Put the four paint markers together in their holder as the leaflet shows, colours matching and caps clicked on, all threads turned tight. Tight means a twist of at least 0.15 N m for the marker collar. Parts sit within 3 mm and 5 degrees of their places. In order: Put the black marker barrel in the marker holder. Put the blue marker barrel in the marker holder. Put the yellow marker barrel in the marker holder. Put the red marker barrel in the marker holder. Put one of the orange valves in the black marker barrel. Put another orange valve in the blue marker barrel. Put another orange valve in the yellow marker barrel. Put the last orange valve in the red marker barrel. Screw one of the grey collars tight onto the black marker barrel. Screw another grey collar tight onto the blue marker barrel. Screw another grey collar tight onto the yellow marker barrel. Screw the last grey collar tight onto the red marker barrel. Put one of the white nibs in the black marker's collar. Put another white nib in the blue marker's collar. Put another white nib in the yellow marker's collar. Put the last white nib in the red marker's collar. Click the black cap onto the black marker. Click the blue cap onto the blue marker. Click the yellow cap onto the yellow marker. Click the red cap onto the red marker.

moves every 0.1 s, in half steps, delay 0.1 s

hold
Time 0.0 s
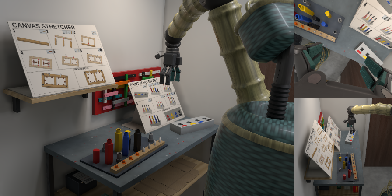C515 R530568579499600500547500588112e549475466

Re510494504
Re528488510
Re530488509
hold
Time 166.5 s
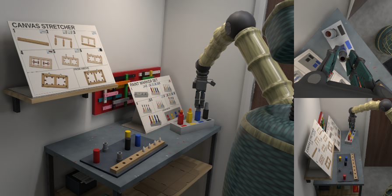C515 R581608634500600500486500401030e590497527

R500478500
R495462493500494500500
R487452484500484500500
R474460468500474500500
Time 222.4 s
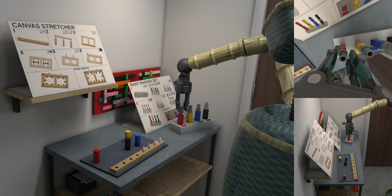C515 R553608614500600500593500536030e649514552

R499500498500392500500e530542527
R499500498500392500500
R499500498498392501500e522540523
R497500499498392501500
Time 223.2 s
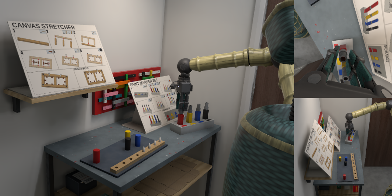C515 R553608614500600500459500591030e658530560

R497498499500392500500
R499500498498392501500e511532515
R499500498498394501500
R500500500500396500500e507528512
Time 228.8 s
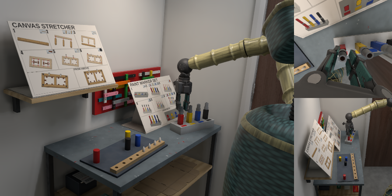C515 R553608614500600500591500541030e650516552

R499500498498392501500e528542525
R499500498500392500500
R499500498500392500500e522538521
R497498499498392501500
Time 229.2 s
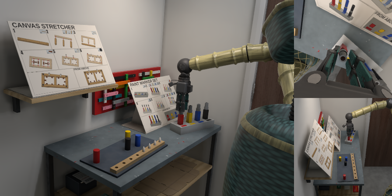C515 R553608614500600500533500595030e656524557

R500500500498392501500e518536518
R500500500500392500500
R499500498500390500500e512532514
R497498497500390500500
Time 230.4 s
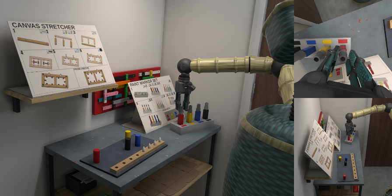C515 R553608614500600500412500453030e663542565

R499498498499424498500
R500498500500464500500
R497500499500518500500
R499498498500568500500e497490497
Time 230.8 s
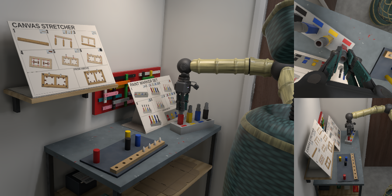C515 R553608614500600500439500421017e663543566

R499498498500596500500
R499498498500604500500
R499498498502606499500e494480491
R499498498502608499500
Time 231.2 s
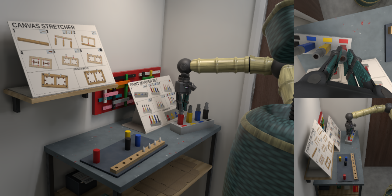C515 R553609614500600500402500479017e662539564

R500498500500608500500
R500498500502608499500e492476490
R499498498502606499500
R499498498502606499500
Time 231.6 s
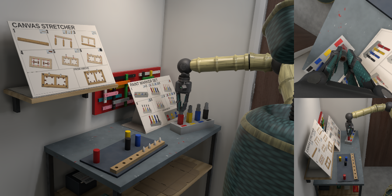C515 R553609614500600500417500556017e660534562

R500498500502608499500e488470486
R500498500501608497500
R500498500501608497500e486470486
R499498498502608499500
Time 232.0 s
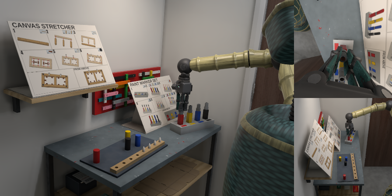C515 R553609614500600500473500596017e658529560

R501498497502606499500
R501498497501606497500e479464480
R500498500501608497500
R500498500501608497500e471462477
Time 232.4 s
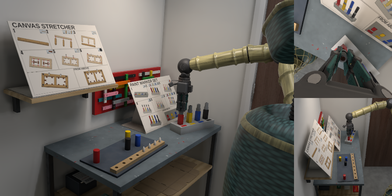C515 R553609614499600500559500581017e653520555

R502498499501606497500
R502498499501606497500e468458474
R501498497501608497500
R501498497501608497500e459456469
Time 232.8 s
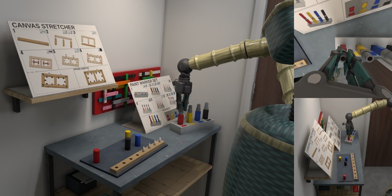C515 R553609614499600500597501523017e649514551

R502498499501608497500
R502498499501610497500e451456466
R502498499501612497500
R502498499501610497500e443458461
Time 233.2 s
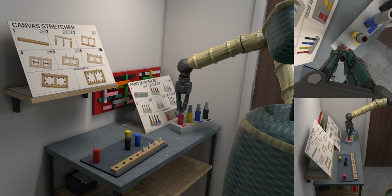C515 R553609614499600500585500447018e640505545

R502498499502594499500
R502498499502566499500
R499498498501542497500
R499498498499526498500e485494491
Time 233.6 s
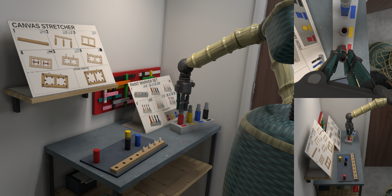C515 R553609614500600500531500405017e628497537

R500498500500516500500
R502498499
hold
hold
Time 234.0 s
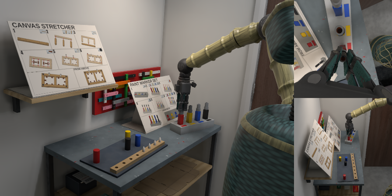C515 R553609614499600500522500402017e628497537

R502498499499502498513
hold
hold
hold
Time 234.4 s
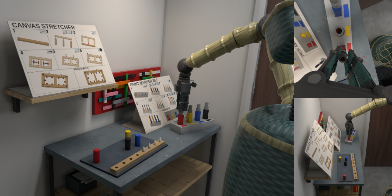C515 R553609614500600500521500402030e627497537

R497492499
R497480499
R498468494500494500500
R493462488500486500500
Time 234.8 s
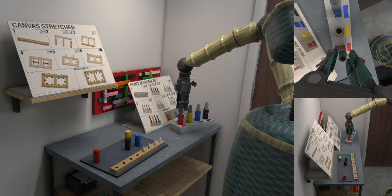C515 R553607614500600500521500402030e627496536

R482466473500478500500e515490489
R470480452500470500500e513490488
R464496437500464500500e504490488
R459508430500462500500e498492490
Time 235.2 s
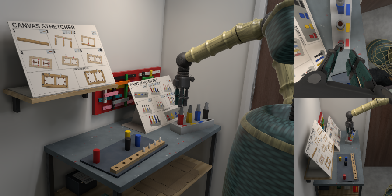C515 R548600606500600500539500408030e630493532

R458518429500464500494e494496496
R459526432498464501500e492500501
R460528434498462501500e491502504
R459528432500462500500e489504505
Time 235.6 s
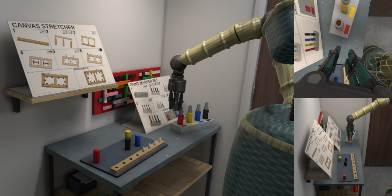C515 R540604593500600500560500420024e628493532

R459530432500462500500
R459530432498462501500
R460530434498462501500
R461532436498464501500e478510509
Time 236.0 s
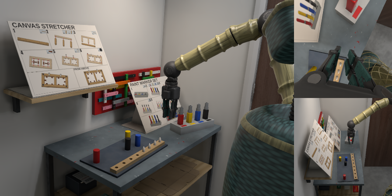C515 R530611577500600500583500444024e623493532

R465536441498466501500e479514513
R471538449500468500500e477516514
R478538462500472500500e480516515
R486536477498480501500e485516515
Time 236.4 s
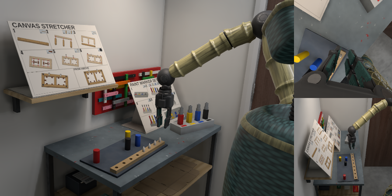C515 R523619565501600501594499467024e618496535

R494532491498488501500e490514513
R499526498
R499514498
R499506498
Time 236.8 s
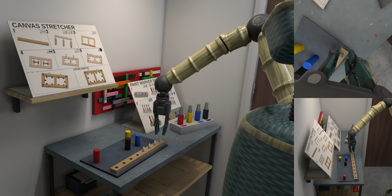C515 R521626563500600500597500474024e615499537

hold
hold
hold
hold
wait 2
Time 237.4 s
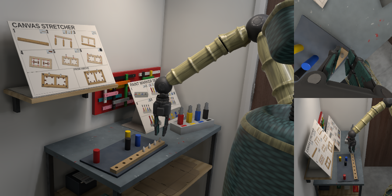C515 R521626563500600500597500474024e615499537

hold
hold
R502500499
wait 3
R500510500
R502520499
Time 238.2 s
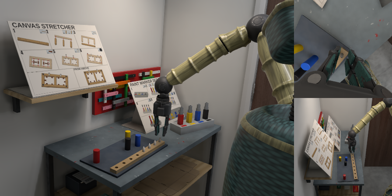C515 R521626563500600500597500474024e615499537

R502530499
R500532500
R500524500
R500514500e497508508
